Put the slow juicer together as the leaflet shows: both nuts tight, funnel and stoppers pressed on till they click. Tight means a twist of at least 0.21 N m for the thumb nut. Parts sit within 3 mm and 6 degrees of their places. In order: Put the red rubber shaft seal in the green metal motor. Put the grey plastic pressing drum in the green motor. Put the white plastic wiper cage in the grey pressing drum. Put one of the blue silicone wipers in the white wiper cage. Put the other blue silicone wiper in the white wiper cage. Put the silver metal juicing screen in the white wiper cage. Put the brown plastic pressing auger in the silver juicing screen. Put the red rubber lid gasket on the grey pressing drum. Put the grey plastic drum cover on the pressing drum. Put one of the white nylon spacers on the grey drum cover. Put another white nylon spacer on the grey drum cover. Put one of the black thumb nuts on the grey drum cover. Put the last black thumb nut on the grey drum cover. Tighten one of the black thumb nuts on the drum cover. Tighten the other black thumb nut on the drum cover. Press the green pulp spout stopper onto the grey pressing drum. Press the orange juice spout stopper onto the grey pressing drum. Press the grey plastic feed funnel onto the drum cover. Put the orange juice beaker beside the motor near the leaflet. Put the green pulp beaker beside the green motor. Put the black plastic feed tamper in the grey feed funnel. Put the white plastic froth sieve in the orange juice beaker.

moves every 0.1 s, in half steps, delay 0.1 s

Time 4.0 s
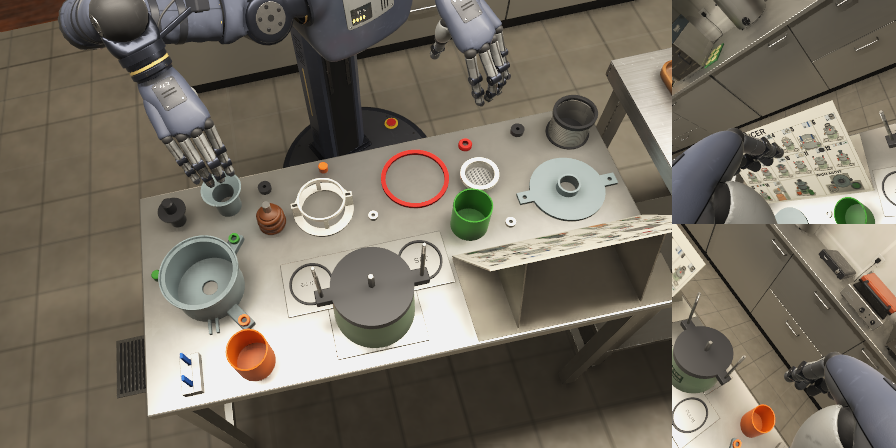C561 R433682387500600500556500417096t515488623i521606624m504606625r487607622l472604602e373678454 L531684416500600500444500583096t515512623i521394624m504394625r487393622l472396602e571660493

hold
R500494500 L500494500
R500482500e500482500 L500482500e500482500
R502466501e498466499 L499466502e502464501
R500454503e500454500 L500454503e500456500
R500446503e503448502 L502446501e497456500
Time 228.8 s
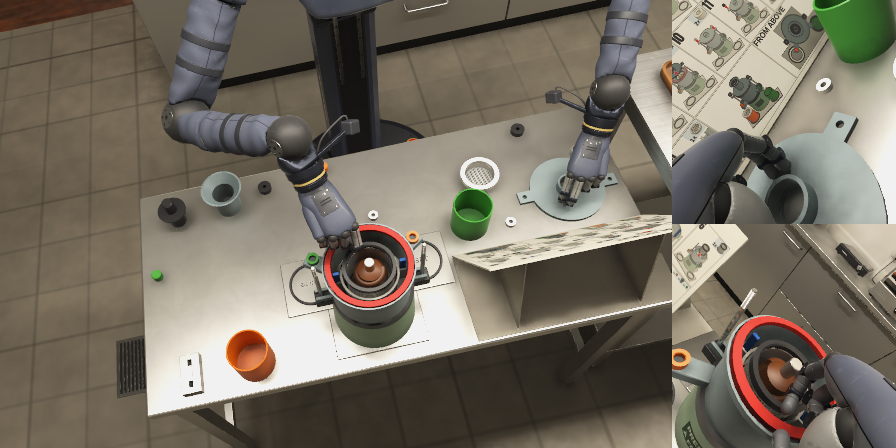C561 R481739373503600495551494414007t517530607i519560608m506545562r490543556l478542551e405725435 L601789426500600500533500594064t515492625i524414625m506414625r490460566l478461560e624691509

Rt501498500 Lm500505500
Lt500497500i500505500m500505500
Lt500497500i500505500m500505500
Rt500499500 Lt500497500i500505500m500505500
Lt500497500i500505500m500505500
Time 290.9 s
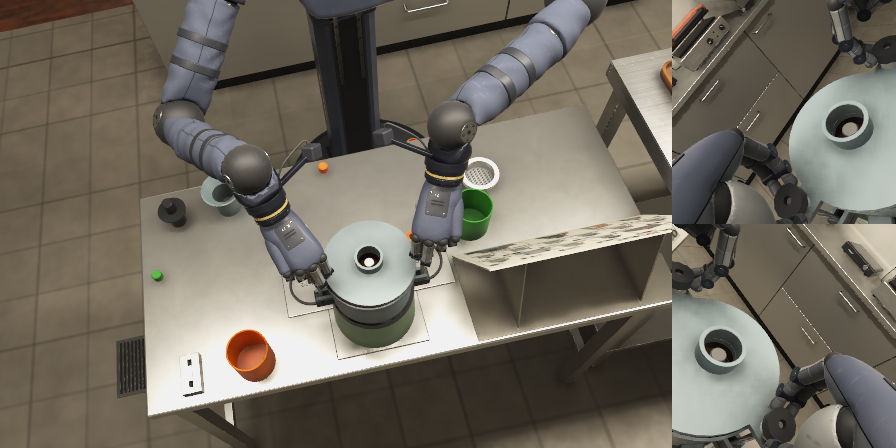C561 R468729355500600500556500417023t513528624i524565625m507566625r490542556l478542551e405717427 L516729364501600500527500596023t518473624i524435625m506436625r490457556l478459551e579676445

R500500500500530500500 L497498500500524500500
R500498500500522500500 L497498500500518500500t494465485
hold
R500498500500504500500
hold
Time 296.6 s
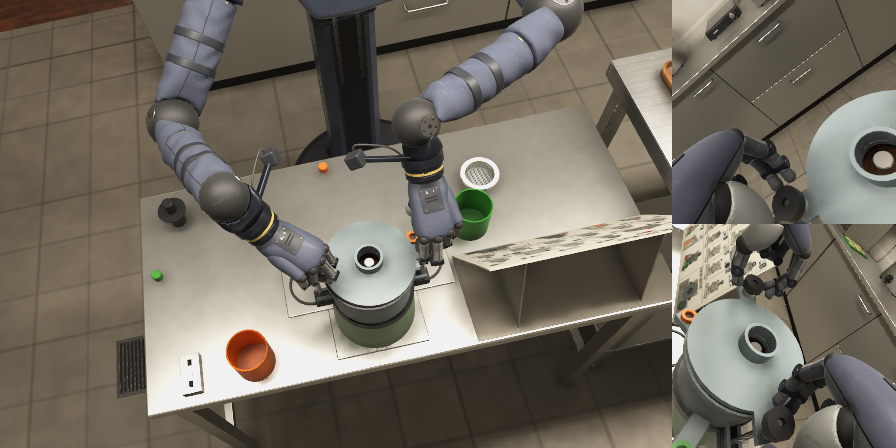C561 R468729355500600500592500460034t515522624i524572625m507571625r490540566l478539560e405712423 L515729364500600500475500597036t516479624i524428625m506429625r490460566l479461560e571681442

hold
hold
hold
Rt500505500i500496500m500495500 Lt500495500i500505500m500504500
hold
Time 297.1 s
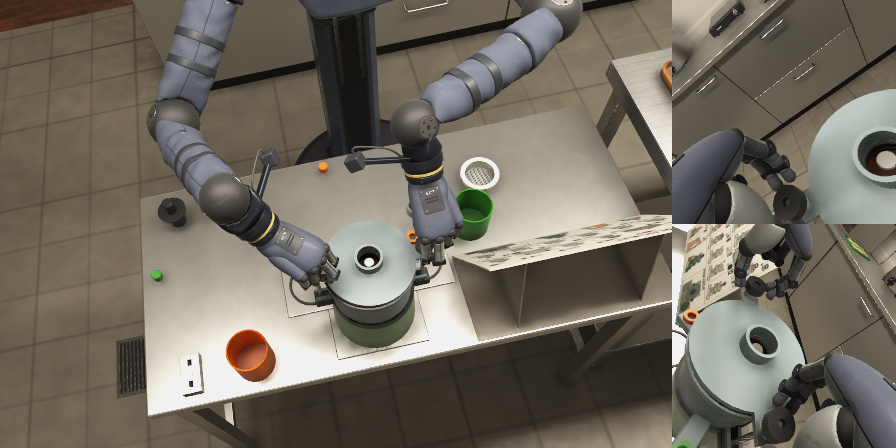C561 R468729355500600500592500460034t515522624i524572625m507571625r490540566l478539560e405712423 L516729364501600500474500597035t515478624i524428625m506429625r490460566l479461560e570681442

Ri500496500m500495500 Li500505500m500504500
Rt500499500i500496500m500499500 Lt500501500i500505500m500504500
Ri500495500 Li500505500m500504500
Rt501512497i499495499m499493498r500500499l501500499 Li499500500m500502500
Rt502525493i498490497m499488496r500500497l501500497 Lt501485496i499505498m500504498r500500499l500499499
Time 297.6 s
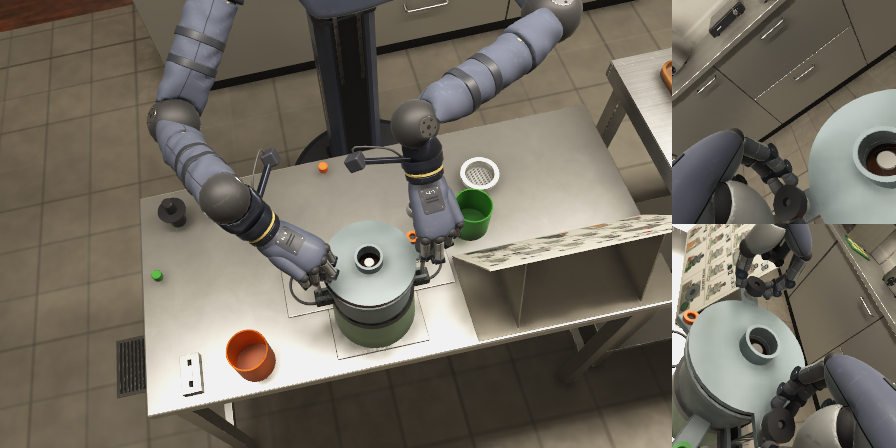C561 R468729355500600500592500460028t515524624i524567626m507568626r490540566l478539560e405712422 L516729364501600500474500597028t515477625i524435626m506434625r490460566l479461560e570681442

Rt502528491i498488496m499487495 Lt503470491i498511496m499510496r500500497l501500497
Ri498487496m500487495r500500497 Lt504461484i497518494m499516493
Rr500500497l501500498 L500498500i497518494m499516493r500500497l501500497
R501500498500504500500l501500498 L500498500500506500500i497519493m500517492r500500497l501500497
R503500500500516500500r500500497l500500498 L500498500500516500500
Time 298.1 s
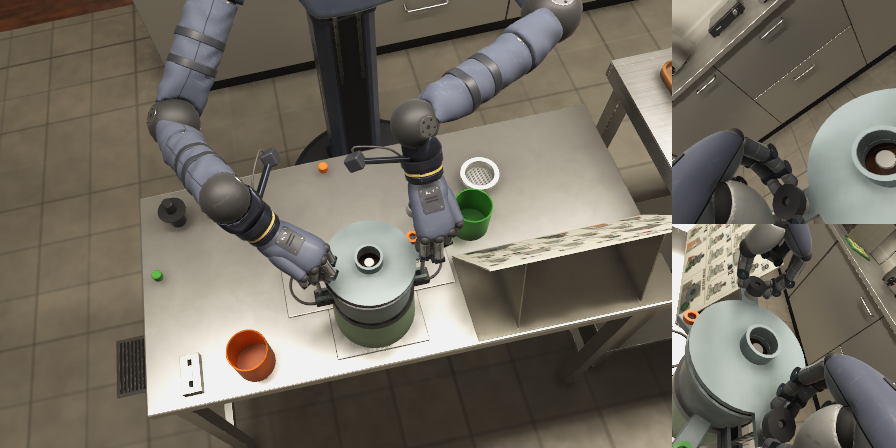C561 R468729355500600500592500460023t515528624i524566625m506566625r490540562l479539556e405712423 L516729364501600500474500597023t515473624i523435625m506435625r490460563l479461557e570681442

R502500501500526500500r500500497l500500498 L500498500499524502500r500500497l500500498
R500500500498528499500t504530489i498486496m499485494l500500498 L500498500499528502500r500500497l500500498e522494507
R501500498498528499500t507533487i498484495m499483493r500501498l500501498 L498498499500530500500
R500500497500530500500t509537484i497483494m499481491r500501498l500501498 L497498500500530500500t500464485m499515493r500499498l500499498
R500500497500530500500i497484494 L497498500502530501500
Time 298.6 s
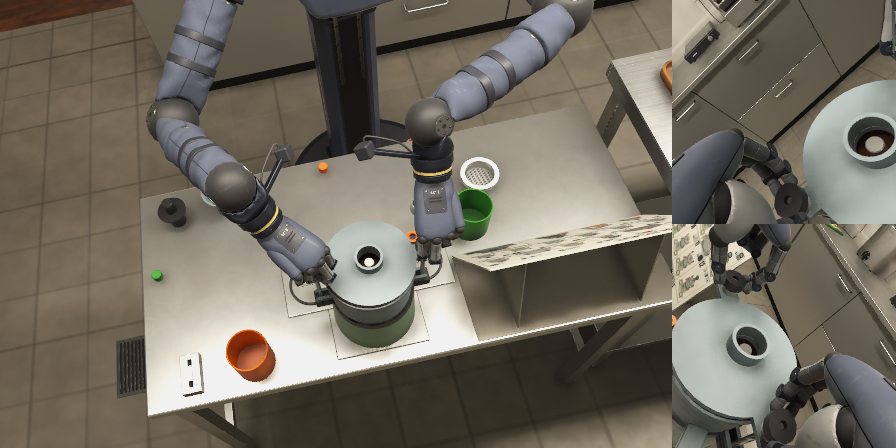C561 R468729355500600500580500440023t510527624i525564625m506566625r490540558l479540553e404714425 L516729364501600500498500600023t520473624i523434625m506436624r490460559l479461553e576680444

R500500497500530500500t512537484r500501499l500501499 L496498499502530501500t496464485r500499498
R498498499500524500500l500501499 L496498499499526502500
R497498498500514500500t515537484r500502499 Lt492465485i498521493m500513494r499499499l500499499
Rt517537484m498480491l500501499
Lt490465484r499498499
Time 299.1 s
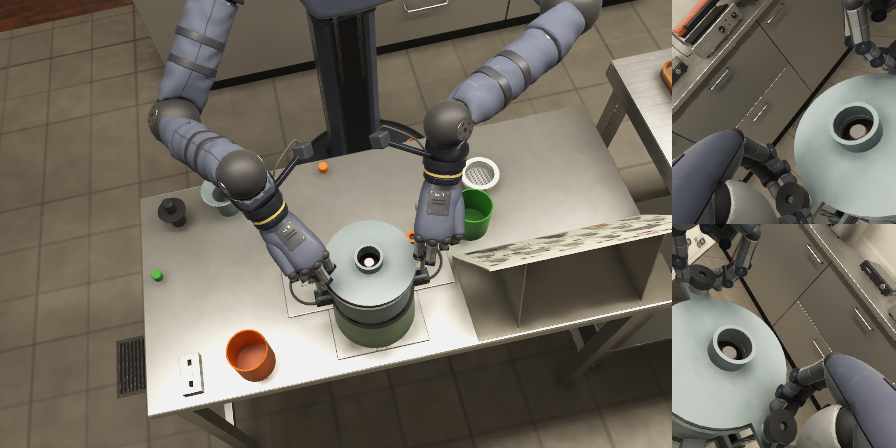C561 R468729355500600500567500426022t507528624i524563625m507566625r490541557l478541551e404715426 L517729364500600500517500599021t524472624i523434625m505438624r490459557l479460552e578681445

hold
Rt517538483 Lt488465484l500499500
R498500499
R498500499500506500500t518538482r499501500
R498500499500516500500 Lt487465484
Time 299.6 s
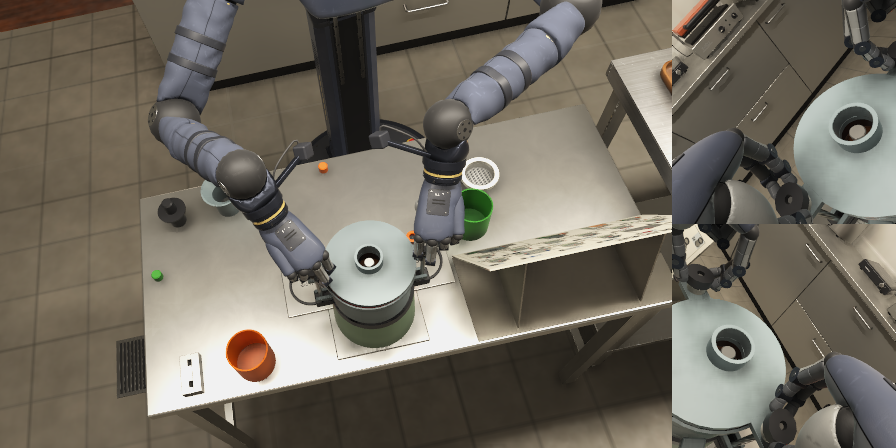C561 R468729355500600500567500426023t509528624i525564625m508566625r490542556l478542551e404715426 L516729364500600500516500599022t523472624i523434626m505438624r489457556l478458551e578681445

R498500499500518500500
Rt517538483i496483494 Lt486465484
hold
Rt518538482m497479490
R500500500500504500500
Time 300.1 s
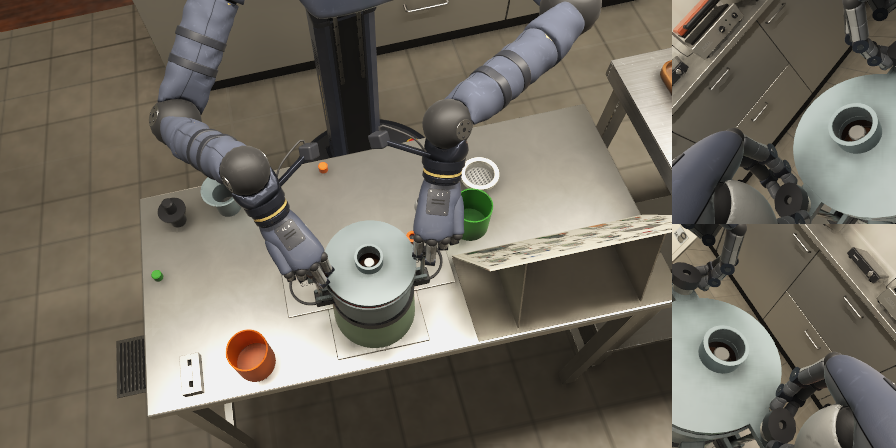C561 R468729355500600500561500421023t512527624i524565625m508566625r490543556l478542551e404715426 L516729364500600500516500599022t521472624i523434626m505437624r489457556l478458551e578681445

Rt511537483m499480491
Rt499528487
Rt490509497i499487495m501483492
R486496505i499486495m499484493
Rm499483493 L497498500
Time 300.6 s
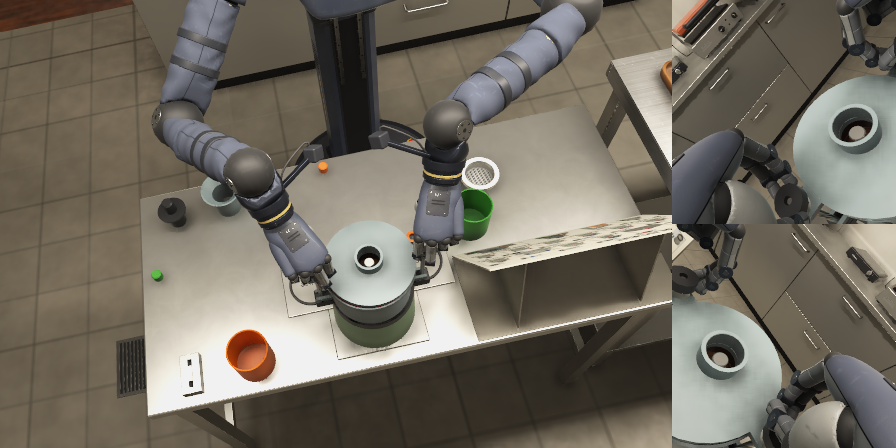C561 R470729354501600500560499420000t529556613i522559624m506561624r490543556l478542551e405716426 L516729364500600500516500599022t520473624i523435626m505438624r489457556l478458551e578681445

R486498505499504502500t491508496i499484494m500482492
R486500505500512503500t491509496i499483494m499481491
R488500506502520501500t491510496
R488500506502522501500t491510495 Li498519493
R486500505502518501500t491512494i498482493m501480490
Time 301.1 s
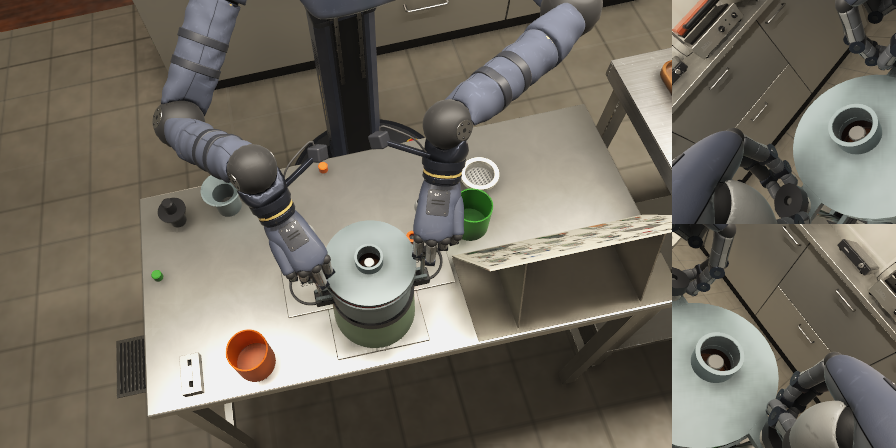C561 R470729354501600500552499415000t529556616i522559625m503560625r490543556l478542551e405716426 L516729364499600500516500599022t520473624i523435626m505438624r489457556l478458551e578681445

hold
R489502507m503481491 L497498500
hold
hold
hold
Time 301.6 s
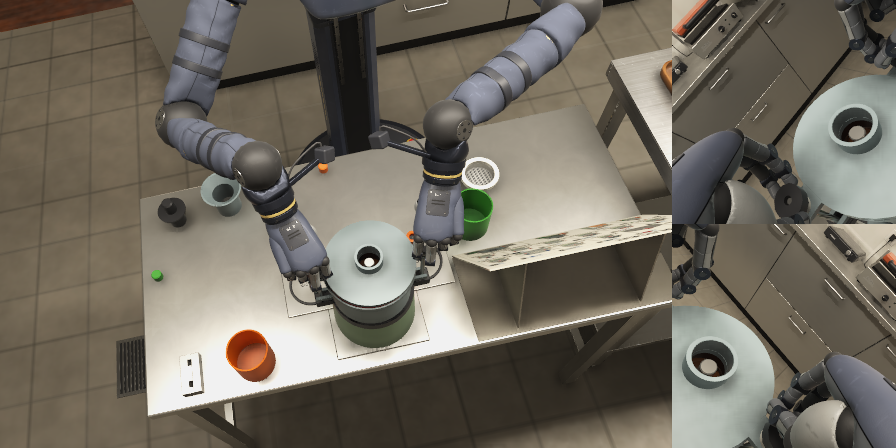C561 R470729354501600500548499412000t529557615i521559625m500557625r490543556l478542551e406717426 L516729364499600500516500599022t520473624i524435625m505438624r489457556l478458551e578681445

Ri500482492
R496498502500500500500 L496498502500500500500
hold
Rt490511492i497483493
Rt490511492i497484494
Rt491510492i497484494
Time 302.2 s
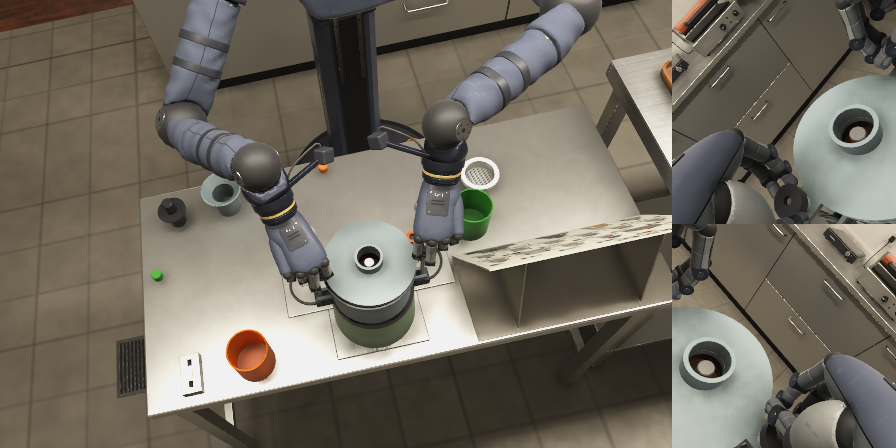C561 R470729353501600499548499412000t529557615i521557624m501555624r490543556l478542551e406717426 L516729364499600500515500599022t520473624i524435625m505437624r489457556l478458551e578681445

Rt492509493r500500499
Rt491502498i500489497m505489495r500501498l500501498
Rt491495502i502493499m505493497
Rt491488504i503498500m504496498r500501498
Rt489488505
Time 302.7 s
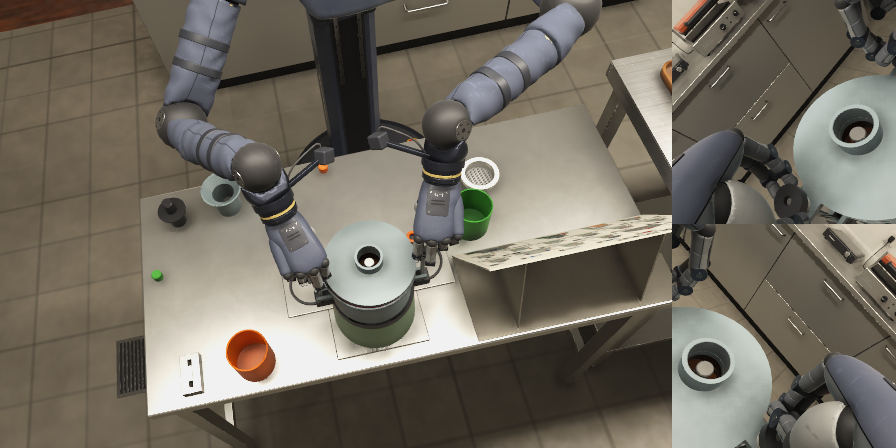C561 R470729353501600499548499412000t528555615i520557626m505556625r490544554l478543549e406717426 L516729364499600501515500599022t520473624i524435625m505438624r489457556l478458551e578681445

R498498503500500500500t491500500i501490496m500489494r500499501l501499502 L498498503500500500500
Rt493512495i499483493m499483491r500499502
Rt493514494m499484491
Ri499483492
Rt492513493
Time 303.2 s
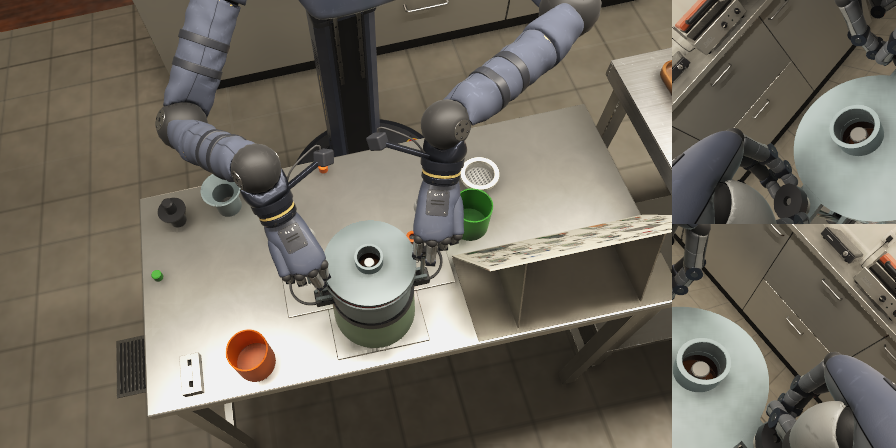C561 R469729352501600499547498412000t528556615i520556625m508554624r490543556l478542551e407716425 L516729364499600501514499599022t519473624i524435625m505437624r489457556l478458551e578681445

Rt492513493i500483492m498485491
Ri500484493
Rt494510493 Lt494474491i499513496m501509497
Rt495498499i501491497m501494495r500499502l501499502 Lt497492498i500504499m501503499
R497498508t491478506i502507501m502507500r500499504l501499503 Lt500501500i500499500m500499500
Rt490466507i501516502m502517501r500498508l501498507 Lt499502500i499498500m500498500
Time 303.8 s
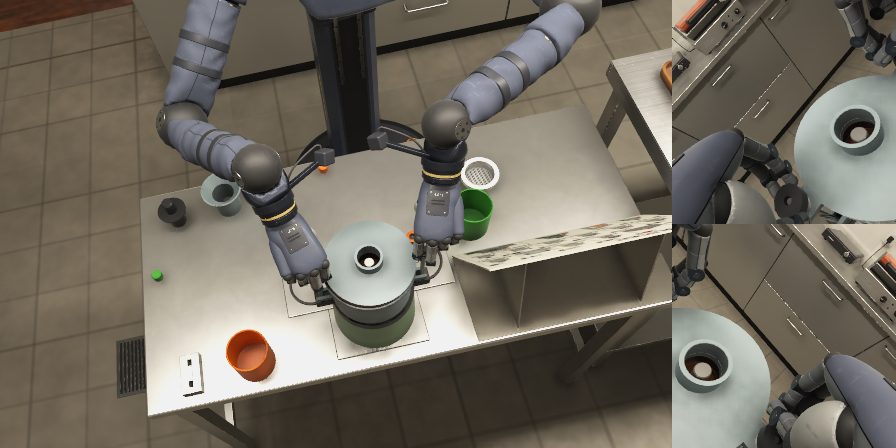C561 R470729353501600499548498412000t528556615i520556625m504553624r490543557l478542551e407716425 L516729364499600501514500599023t520474624i524435625m505437625r489457556l478458551e578681445

Rt490466507i501517502m501518501r500499505l500499504 Lt498503500i499497500m500496500
Rt488464508i502511501 Lt498504500i500496500m500496500
Rt486462508i502503500m501505500r500500502l500500502 Lt496503500i500496500m501495500r500500503l500500503
Rt484459508 Lt494501500r500501504l501502505
R482498514t483458508r500500502 Lm501497501r500502507l501502506
